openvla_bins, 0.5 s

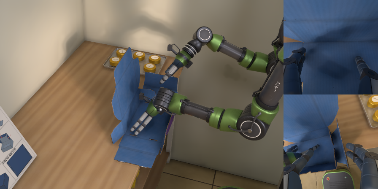R 109 -80 1712, -56 62 55, 36 -41 84, 84, tips 0 -53 145, 12 47 147, -12 48 147. L -2 116 1669, -52 59 61, 37 -49 79, 126, tips 0 73 146, 12 -71 147, -12 -74 147. Base. Camera 1094, 4 -81 -59

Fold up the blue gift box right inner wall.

114 155 112 138 196 135 162 128 131 128 128 128 128 128 128 128 142 116 72 124 126 109 255 128 129 129 128 128 128 128 131 128 128 128 128
